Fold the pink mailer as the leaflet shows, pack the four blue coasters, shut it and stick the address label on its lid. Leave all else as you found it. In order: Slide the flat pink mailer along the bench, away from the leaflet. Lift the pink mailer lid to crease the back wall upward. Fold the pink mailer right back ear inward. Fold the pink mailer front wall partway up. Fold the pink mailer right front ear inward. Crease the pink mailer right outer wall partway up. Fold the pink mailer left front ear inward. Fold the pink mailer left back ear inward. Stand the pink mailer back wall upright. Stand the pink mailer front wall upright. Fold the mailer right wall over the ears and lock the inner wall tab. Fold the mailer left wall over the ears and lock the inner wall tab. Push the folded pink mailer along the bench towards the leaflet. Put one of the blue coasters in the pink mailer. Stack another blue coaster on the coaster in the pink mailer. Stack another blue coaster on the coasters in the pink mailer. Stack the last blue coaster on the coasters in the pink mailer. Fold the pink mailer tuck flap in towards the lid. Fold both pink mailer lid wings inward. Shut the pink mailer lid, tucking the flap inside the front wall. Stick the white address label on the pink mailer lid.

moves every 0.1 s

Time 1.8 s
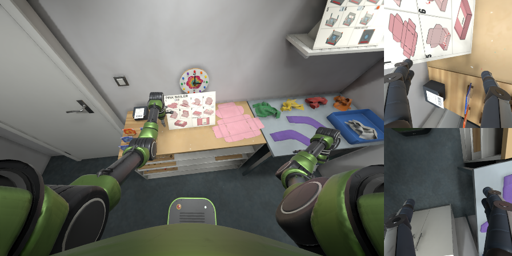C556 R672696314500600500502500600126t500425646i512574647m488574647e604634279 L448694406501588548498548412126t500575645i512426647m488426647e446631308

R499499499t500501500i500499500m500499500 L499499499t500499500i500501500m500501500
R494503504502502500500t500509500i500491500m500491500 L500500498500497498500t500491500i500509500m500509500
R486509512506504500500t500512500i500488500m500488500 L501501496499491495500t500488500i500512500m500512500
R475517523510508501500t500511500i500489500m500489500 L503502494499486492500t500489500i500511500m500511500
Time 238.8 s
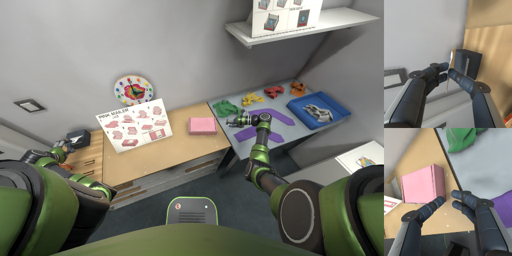C556 R569690385456582537588547501013t500484646i512515647m488515647e575644285 L316673338471543586509590458000t500507644i512494646m488495646e409647262

L571482493491503501500
L571484495492503501500
L571486497493503501500i500508496m500507497
L571488499494502501500
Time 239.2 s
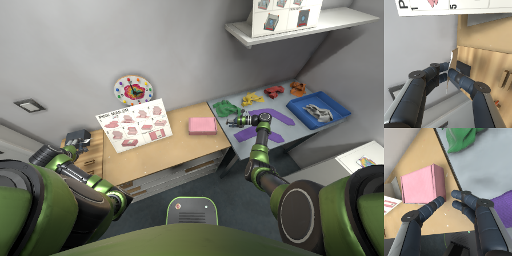C556 R569690385456582537588547501013t500484646i512515647m488515647e575644285 L340668336472551582506586449000t500507644i512494646m488495646e424653258

L572490501495502501500
L572491503496502500500
L572493505
L571495506498501499500
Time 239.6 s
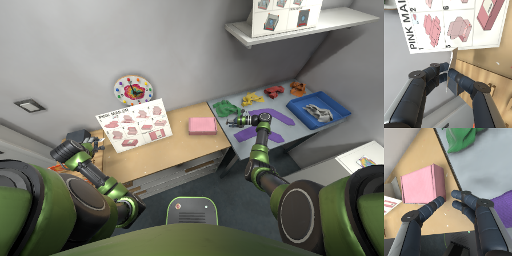C556 R569690385456582537588547501013t500484646i512515647m488515647e575644285 L360666337473555579505583444000t500507644i512495646m488495646e437656252

L570497508
L570498510
L570500512501501499500
L569502513502501499500
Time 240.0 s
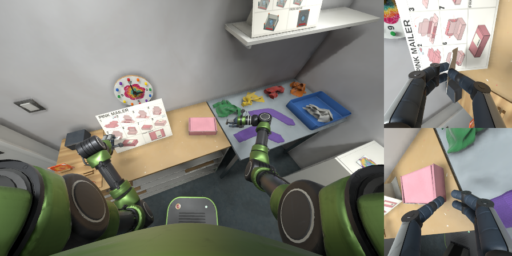C556 R569690385456582537588547501013t500484646i512515647m488515647e575644285 L384665340473556578505582443000t500507644i512495646m488495646e447656243

L569503514503501498500
L568504516503501498500t500494498
L568506517504501498500
L567507519505501498500
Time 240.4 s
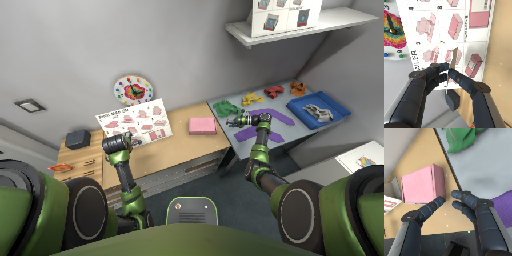C556 R569690385456582537588547501013t500484646i512515647m488515647e575644285 L410666346474554580506584446000t500508644i512495646m488495646e449656236

L567508520506501498500
L567509520506501498500
L567510521506501498500
L566510522507502498500
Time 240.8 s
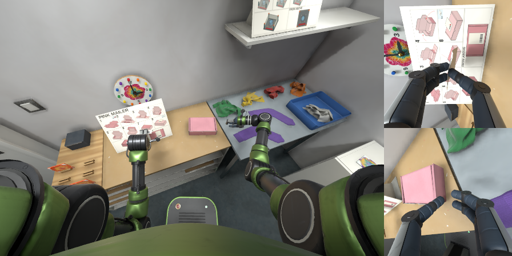C556 R569690385456582537588547501013t500484646i512515647m488515647e575644285 L432669353475549584508587451000t500508644i512495646m488495646e446655233

L566511523507502498500
L565511523507503498500
L565511523508503498500
L565512523508503499500
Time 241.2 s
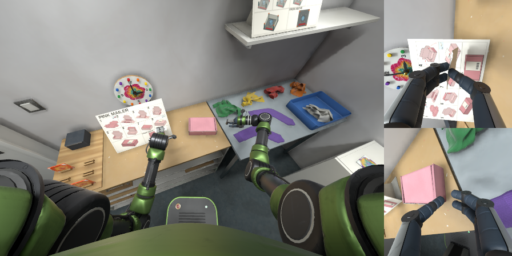C556 R569690385456582537588547501013t500484646i512515647m488515647e575644285 L454673361478543588508590458000t500508644i512495646m488495646e444656239

L565512523508504499500
L565512523508504499500
L565512524508505499500
L565512523507505499500
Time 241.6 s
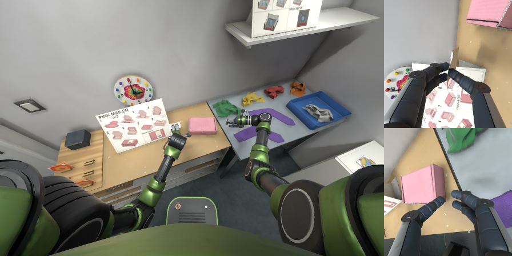C556 R569690385456582537588547501013t500484646i512515647m488515647e575644285 L476677369481534592507594467000t500508644i512495646m488495646e447656248

L565512523507506499500
L565511522507507500500
L565510522507507501500
L565510521507508501500
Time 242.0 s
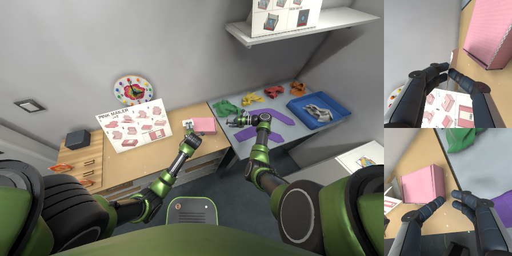C556 R569690385456582537588547501013t500484646i512515647m488515647e574644285 L498681377487526596505596474000t500508644i512495646m488495646e455655258

L565510520506508501500
L564509519506509501500
L555507516505508501500
L543505512504507501500
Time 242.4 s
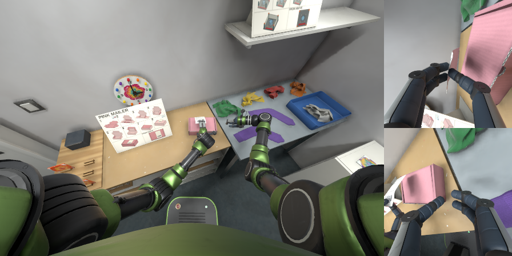C556 R569690385456582537588547501013t500484646i512515647m488515647e574644285 L520684384495519598502598481000t500508644i512495646m488495646e465651267

L526502506
hold
hold
hold
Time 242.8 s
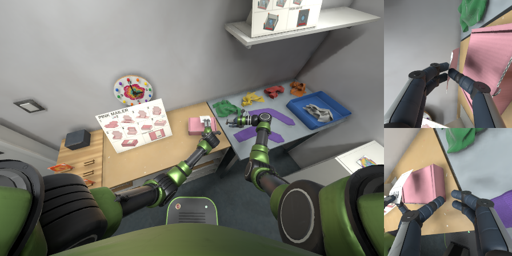C556 R569690385456582537588547501013t500484646i512515647m488515647e574644285 L527685386499517598500599483000t500508644i512495646m488495646e469649270

hold
R499499499
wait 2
L497500499
hold
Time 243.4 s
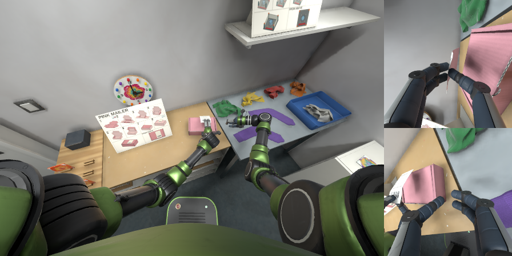C556 R569690385456582537588547501013t500484646i512515647m488515647e574644285 L527685386499517598500598483000t500508644i512495646m488495646e469650270

hold
Li500509495
hold
hold
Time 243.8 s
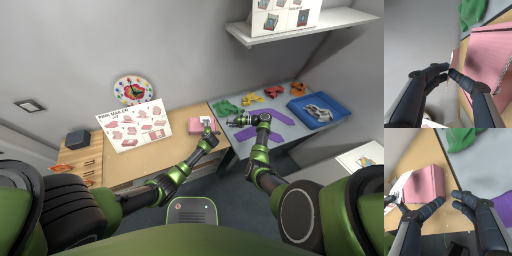C556 R569690385456582537588547501013t500484646i512515647m488515647e574644285 L526685386499517598500598483000t500508644i512495646m488495646e469650270

hold
R499499498 B500499501
R499499497 L499499498 B501498502
R499499496500501500500 L499499497500501500500 B501496503
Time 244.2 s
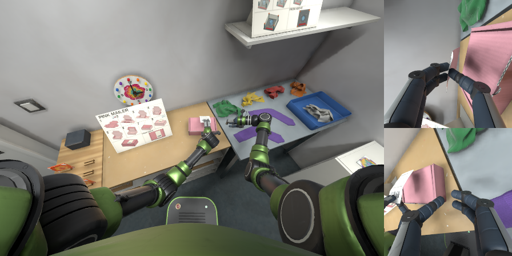C556 R569690384456582537588547501013t500484646i512515647m488515647e574644285 L526685386499517598500598483000t500508644i512495646m488495646e469650270

R499499495 L499499496 B502495504
R499500494 L499499496 B502494505
R499499493500502500500 L499499495500502500500 B503493506
R498499492 L498499495 B503491507
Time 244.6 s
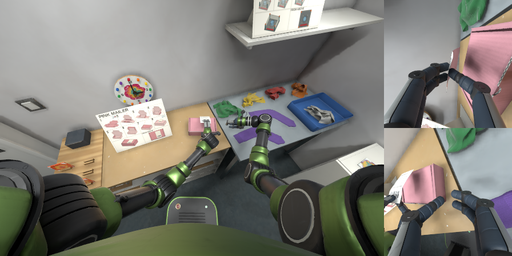C556 R569691383456582538588547500013t500484646i512515647m488515647e574645283 L526685385500518598500598482000t500508644i512495646m488495646e468650269

R498499491500502500500 L498499494500502500500 B503490509
R498499489500502500500 L498499493500502500500 B503490509
R499499489500503500500 L499499492500502500500 B504489510
R498499488 L498499492500503500500 B504488510
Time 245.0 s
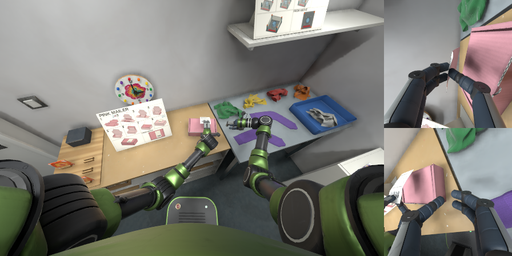C556 R569690380457582539588547498013t500484646i512515647m488515647e572647279 L526685383502518598499598482000t500508644i512495646m488495646e466651267

R498499488500503500500 L498500492500503500500 B504487512
R498499487500503500500 L498500491500503500500 B505486512
R497499485500503500500 L498499490501503500500 B505485513
R497499485500503500500 L498499490501503500500 B505484513
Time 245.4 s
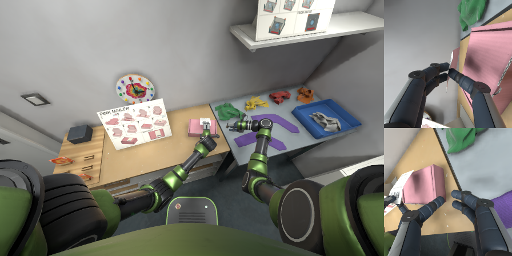C556 R568690376459582540588547494013t500484646i512515647m488515647e570650274 L526685380506518598499598482000t500508644i512495646m488495646e464652265

R497500485500503500500 L498499491500503500500 B505484513
R497499485500503500500 L497499490500504500500 B506484514
R497499485500504500500 L497499490500504500500 B506484514
R496499485 L496500490500504500500 B506483515
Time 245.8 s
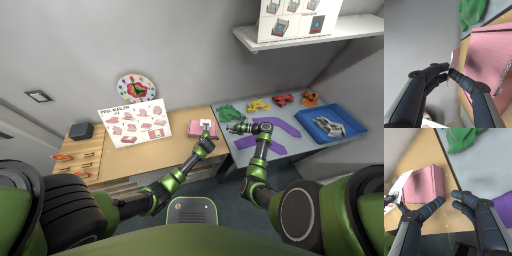C556 R567691371460582542588547491013t500484646i512515647m488515647e568652268 L525685377510518598498598483000t500508644i512495646m488495646e461653262

R496499484500504499500 L496500489500503500500 B506483514
R496499483500504500500 L497499489500503500500 B506483515
R497499483500504500500 L497499489500503500500 B506483514
R496499484500503500500 L497499490500504500500 B506483515
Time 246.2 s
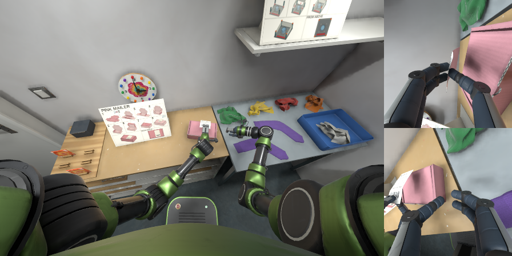C556 R567690366462582543587547487013t500484646i512515647m488515647e565654262 L525685374514518597497598482000t500508644i512495646m488495646e459654259

R496499485500503500500 L497499490500504500500 B505484514
R495499485500503500500 L496499490500504500500 B505484514
R495499485500504500500 L496499490501503499500 B505484513
R495499485 L496499490501503499500 B506484513
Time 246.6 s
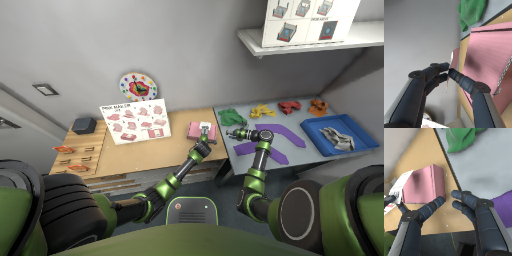C556 R566690362464582545587547483013t500484646i512515647m488515647e562655256 L524685371518518597496598483000t500508644i512495646m488495646e456655256

R496500486500503500500 L497500491500503500500 B505485513
R496500487500503500500 L497500492500503500500i500508497 B505486513
R496500487500503500500 L497499492500503500500 B504487512
R496498488500503500500 L496499492500503500500 B504488511
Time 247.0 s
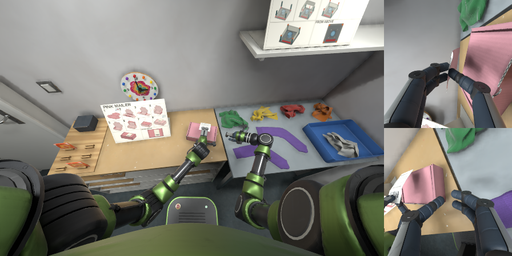C556 R564691357466582546586547480013t500484646i512515647m488515647e560656251 L523685368521518596496598483000t500508644i512495646m488495646e453655254

R495499489 L496499492500503500500 B504488510
R496499490500502500500 L497499493 B504489509
R496500491500502500500 L498499494500502500500 B504490508
R497500492500502500500 L498500494500502500500 B503492507
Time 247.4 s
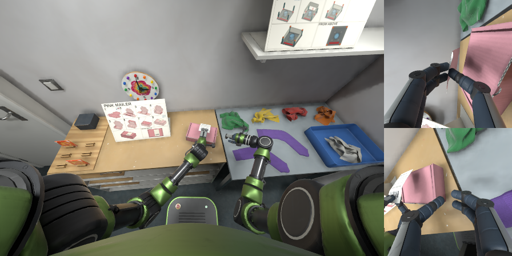C556 R564691355467582547585547478013t500484646i512515647m488515647e558656248 L523685366524518596496598483000t500508644i512495646m488495646e452656252

R497498492501502500500 B502493506
R497499493 L497499495 B502494505
R497499493 L498498496501501500500 B502495505
R498499496500501500500 L498499496 B501496504
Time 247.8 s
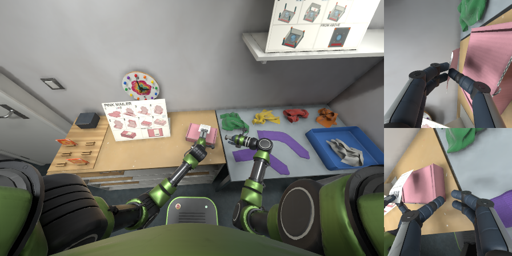C556 R563690352467582548585547477013t500484646i512515647m488515647e557656245 L522685365525518595495598483000t500508644i512495646m488495646e451656251

R499499497 L499500498500501500500 B501497502
hold
R499499498
hold
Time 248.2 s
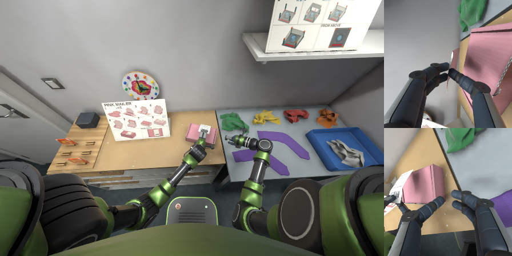C556 R563690352468582548585547476013t500484646i512515647m488515647e556656244 L522685364526518595495598483000t500508644i512495646m488495646e450656250

hold
hold
hold
R499499500499500500500
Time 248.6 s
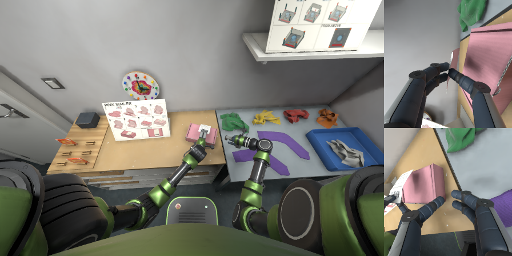C556 R563690352468582548585547476013t500484646i512515647m488515647e556656244 L522685365526518595495598483000t500508644i512495646m488495646e450656250

R493500507493503499500 L499504500500501500500
R486500515487506499500 L498509501500503500500
R480500522481508498500 L497513502500504500500
R478499524479509498500 L496514502500504500500
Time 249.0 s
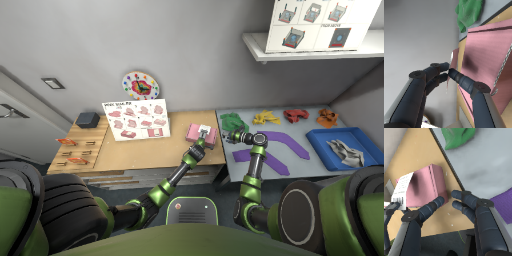C556 R558691356471589536583542464013t500484646i512515647m488515647e558656248 L522688365529518594494598483000t500508644i512495646m488495646e450656250

R478499525478509497500 L497514501499504500500
R478499525478510497500 L497513500498503500500
R478500525477510498500 L499511499497502501500
R478500525477510498500 L499510498496501501500
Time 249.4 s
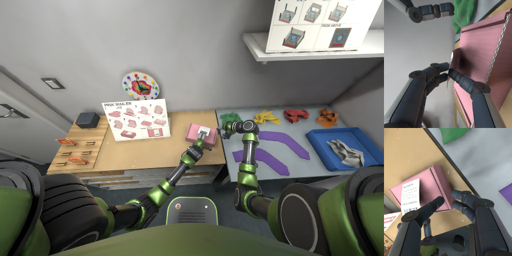C556 R552691363477596518580529448013t500484646i512515647m488515647e560654261 L521692365532520593494598482000t500508644i512495646m488495646e450656250

R478500525478510498500 L499509498495501502500
R478500525478510497500 L499507498494500502500
R478500525478510497500 L499506498492500503500
R478501525478509498500 L499505498491500503500
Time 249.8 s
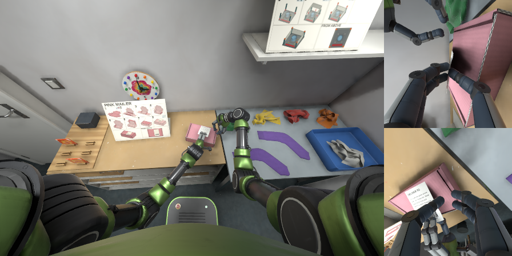C556 R545692372480598491573509432013t500484646i512515647m488515647e560650277 L521696365532528591491596474000t500508644i512495646m488495646e451656251

R478501525478509498500 L499504498491500503500t500494498i500509495
R478502525478509498500 L499503498491500503500
R474503523481508498500 L499503498491500503500
R471506519486507498500 L499502498491500503500
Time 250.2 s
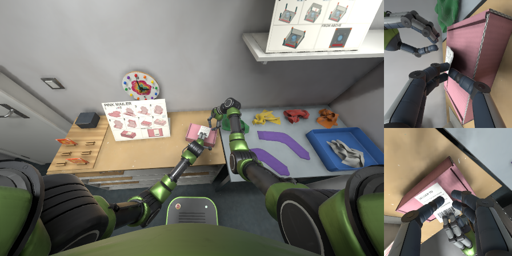C556 R537693380480593469566490425013t500484646i512515647m488515647e558640295 L521697364530538587487592464000t500508645i512496646m488495646e452655253

R471513513492504499500 L500501498491500503500
R473518508 L500501498492500503500
R479522504
R484522502 L499500498497500501500
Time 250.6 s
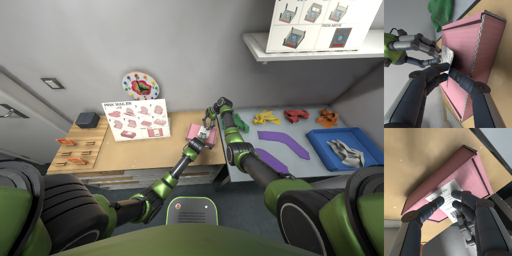C556 R528699383480591465564485425013t500484646i512515647m488515647e554634303 L521698364529546584484589456000t500508645i512496646m488495646e454655256

R491517500
L500499499
Rt500496501
R498508497t500495501 Lt500492496i500508496
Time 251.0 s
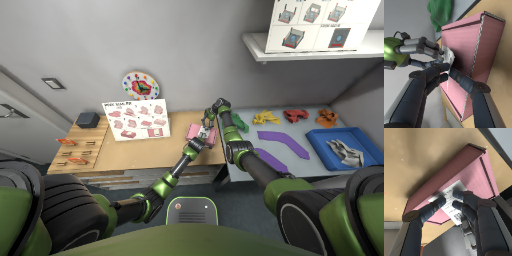C556 R527701385480592466564486424011t500488644i512517646m488515647e553633306 L521698364529547583484588456000t500509645i512496645m488495646e455655257

Rt500494502i500497501
Rt500493502
Rt500492503i500496501 L500499500498500501500t500496499i500504499m500503499
Rt500492503 L500499502493500502500t500500501i500501500m500501500
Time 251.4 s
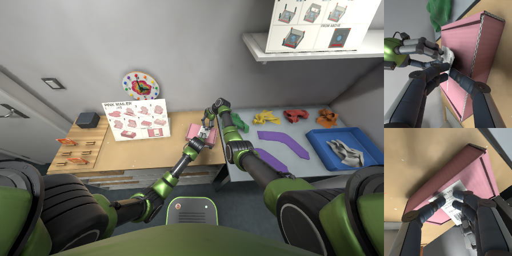C556 R527701385480592466564485424012t500487644i512517646m488515647e553633306 L521698364529548583484588455000t500509645i512495646m488495646e455655258

Rt500491503i500495501 L501499503488500504500t500502500i500499500m500498500
Rt500491503 L501499505485500505500t500503500i500497500m500497500
Rt500490503i500495500 L502499506485500505500t500504500i500496500m500496500
Ri500495500 L502499506485500505500t500509500i500490500m500490500
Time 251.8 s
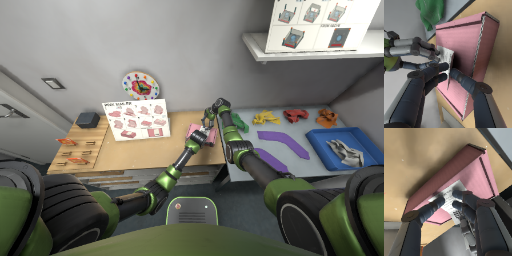C556 R527701385480592466564486424012t500486645i512517647m488515647e553633306 L521698366526562574480579442003t500512645i512492646m488492646e459653264

Rt500490503 L502499505484500505500t500514500i500487500m500487500
Ri500494500 L501500505484500506500t500515500i500489501
Rt500490503 L501500506484500506500t500513501i500492501
Rt500489503i500494499 L502501506484500505500t500508500
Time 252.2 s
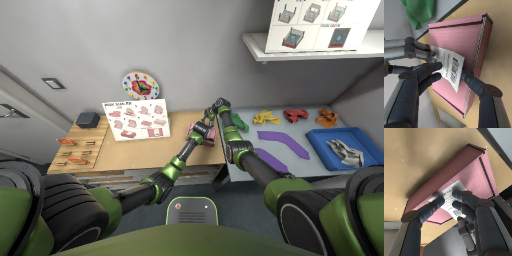C556 R527701385480592466564486424013t500485645i512516647m488515647e553633306 L522698367521576562475565429030t500528645i512480646m488480646e464650273

Ri500494499 L502501506485500505500
L501501505485500505500t500501500
Rt500489503i500494499 L501501504488500504500t500499500
Ri500493499 Lt500497501
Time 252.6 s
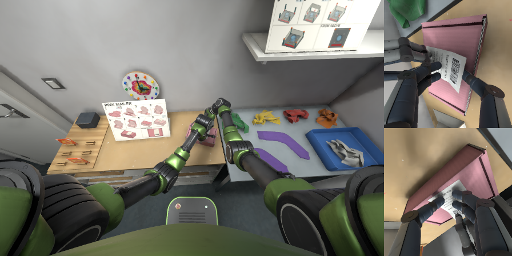C556 R527701385480592466564486424013t500485645i512516647m488515647e553633306 L522699368517586549471551419033t500529645i512479647m488480646e470645283

Lt500496501
Rt500488503i500493498 L500500501499500500500t500495501
Lt500495500
Lt500495500
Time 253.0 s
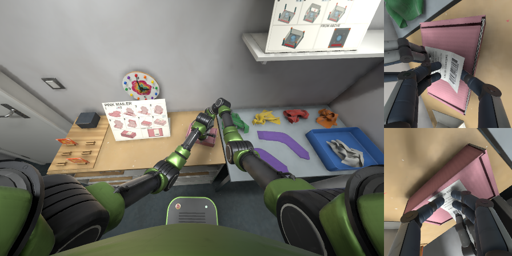C556 R527701385480592466564486424012t500485645i512514647m488515647e553633306 L522699368517587547471550418029t500526646i512479647m488480646e471644284

Rt500488504 Lt500495500
L499501499
Ri500496499 L498501496t500497500
L497501493
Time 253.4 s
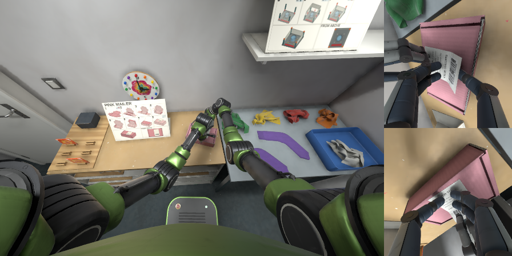C556 R527701385480592466564486424011t500485645i512513646m488515647e553633305 L522699367517587547471550418025t500521646i512479647m488480646e470644284

Rt500487504i500498499 L497500492
Ri500498500 L497499493
Rt500486505i500498500 Lt500502499
Rt500485505i500499500 Lt500503499
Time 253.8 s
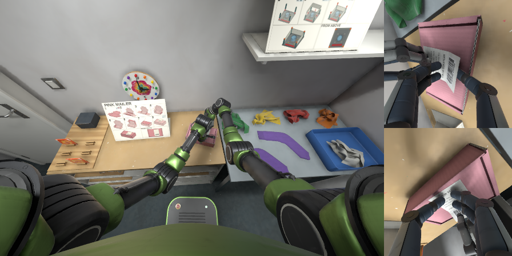C556 R527701385479592466564486424011t500486645i512513646m488515647e553633305 L522699366517586547471550418023t500520646i512479647m488480646e469645282

hold
Rt500484504i500499500 Lt500504500
hold
R498509496t500483504i500500501 L499499498499500501500t500509500i500493500m500492501
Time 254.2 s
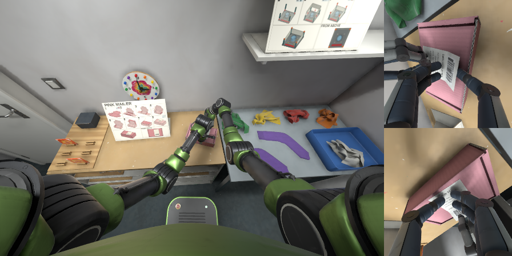C556 R527701385479592467564487424011t500486645i512513646m488515647e553633305 L521699365517587547471550418027t500524645i512479647m488480646e469646282

R498511497 L499500501498500501500t500506500
R498512497t500483504 L500500502496500501500
Ri500502500 L500500502495500501500m500497500
Rt500482505i500502501 L500499502495500501500
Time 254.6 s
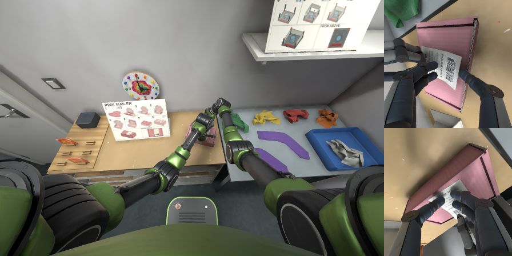C556 R527701386479592467564487424011t500486645i512513646m488515647e553633306 L522698366516589544471546416040t500529645i512473647m488472647e470644284

Ri500502501 L500500502495500502500
Rt500481505i500502501
Rt500480505 L500500501
Ri500503501 L500500501499500500500
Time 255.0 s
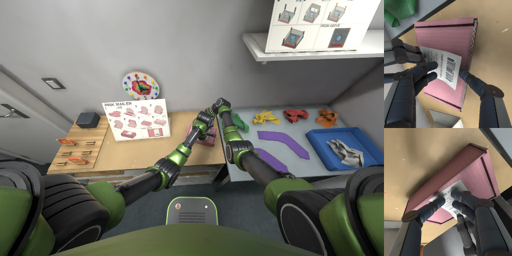C556 R527701386479592467564487424011t500486645i512514646m488515647e553633306 L522699366514590540470543415040t500529645i512472647m488472647e472643286

Rt500479505
Ri500503502
Rt500478505 L499500500
Ri500504502
R498510496t500477505 L498500496502500500500
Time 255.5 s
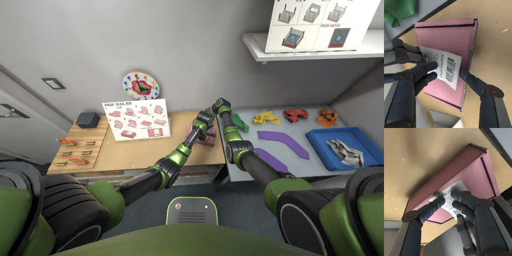C556 R527701386479592467564487424011t500486645i512514646m488515647e553633306 L522698366514591540470542415040t500529645i512472647m488472647e472643287

R498508496 L497499491504500499500
Ri500505502 L496498488505500498500
Rt500476505 L496497487505500498500
Ri500505502 L496498491
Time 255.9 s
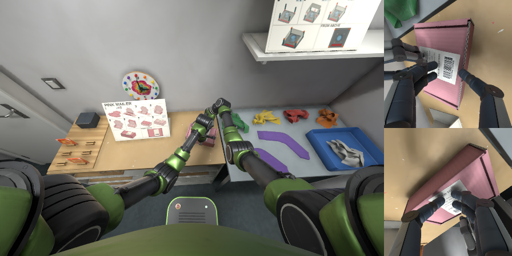C556 R527701385479592466564487424012t500485645i512514646m488515647e553633305 L521698363516588544471547417040t500529645i512472647m488472647e469646281

Rt500476505 L497499495502500499500
hold
hold
Rt500476504
hold
